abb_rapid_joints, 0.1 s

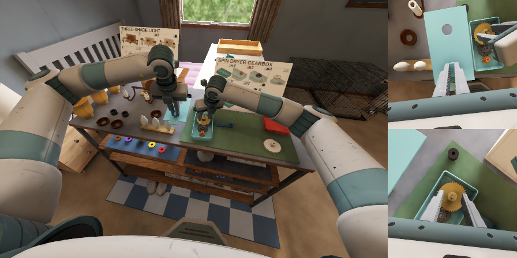R joints 75 17 -78 97 -121 87 53, 673 21 56, 34 14 -93, 40 -92 0, 46. L joints 87 37 -77 120 -101 99 80, 578 153 157, 26 0 -97, 0 -100 0, 11. Torso joints 694. Base. Camera 135 11 561, 66 8 -75, 13 -99 0
T_ROB_R: MoveAbsJ [74.9,17.0,-77.5,97.2,-121.2,86.6,52.9], vmax, fine, tool0;
T_ROB_R: g_MoveTo 45.6;
T_ROB_L: MoveAbsJ [87.1,37.4,-76.7,119.6,-101.5,99.0,79.6], vmax, fine, tool0;
T_ROB_L: g_MoveTo 11.0;
Set_torso [694.0];
Set_base [0.0,0.0,0.0];

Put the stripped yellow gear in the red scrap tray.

T_ROB_R: MoveAbsJ [74.6,17.0,-77.7,96.9,-121.7,86.1,52.8], vmax, fine, tool0;
T_ROB_L: MoveAbsJ [87.1,37.4,-76.7,119.7,-101.5,99.0,79.6], vmax, fine, tool0;
T_ROB_L: g_MoveTo 0.0;
Set_base [-0.1,0.0,0.0];
